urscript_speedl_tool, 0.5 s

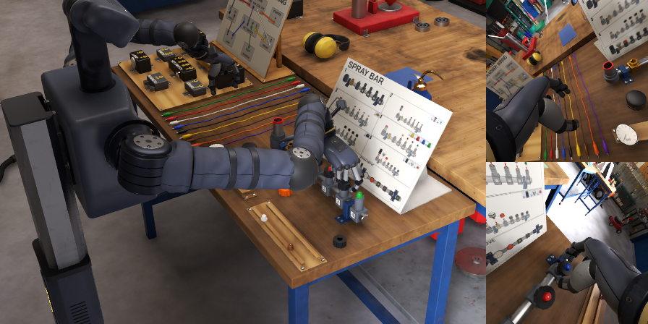R 219 1034 1455, 0 100 0, 70 1 -72, 43, tips 15 18 125, 23 75 125, 7 76 125, -10 40 66, -21 39 59. L -103 923 1823, 0 100 0, -80 0 -61, 60, tips 15 -9 124, 24 -84 125, 6 -85 126, -10 -40 66, -21 -39 60. Base. Camera 1985, -3 55 84, 100 5 0

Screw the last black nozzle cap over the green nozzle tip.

speedl(in_tool([-0.002, 0.001, -0.057, 0.00, 0.00, -0.48]), a=5) # right
rq_move(140) # right
set_thumb([0.000, 0.000, 0.000]) # right
set_index([0.000, 0.000, 0.000]) # right
set_middle([0.000, 0.000, 0.000]) # right
set_ring([0.000, 0.000, 0.000]) # right
set_little([0.000, 0.000, 0.000]) # right
speedl(in_tool([0.000, 0.000, 0.000, 0.00, 0.00, 0.00]), a=5) # left
rq_move(95) # left
set_thumb([0.000, 0.000, 0.000]) # left
set_index([0.000, 0.000, 0.000]) # left
set_middle([0.000, 0.000, 0.000]) # left
set_ring([0.000, 0.000, 0.000]) # left
set_little([0.000, 0.000, 0.000]) # left
set_base([0.000, 0.000, 0.000])
